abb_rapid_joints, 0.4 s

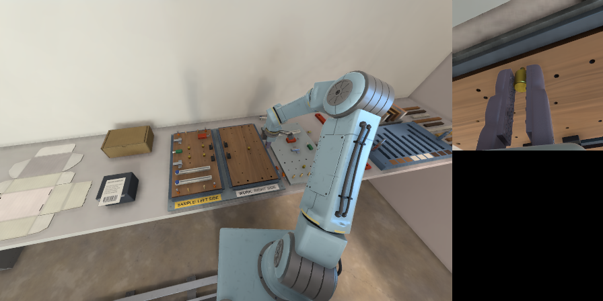R joints 22 42 30 103 -43 49 -82, 572 -16 54, 0 0 -100, -100 -5 0, 11. Torso joints 488. Base. Head 2 49. Camera 17 186 656, 65 2 -76, 3 -100 0
MoveAbsJ [22.5,42.1,30.1,103.5,-42.9,49.2,-81.7], vmax, fine, tool0;
g_MoveTo 11.0;
Set_torso [488.0];
Set_base [0.0,0.0,0.0];
Set_head [1.5,49.4];

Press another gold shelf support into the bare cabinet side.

MoveAbsJ [8.7,47.0,25.7,89.5,-39.9,57.6,-65.1], vmax, fine, tool0;
g_MoveTo 0.0;
Set_base [-0.1,-0.2,0.0];
Set_head [1.4,49.4];
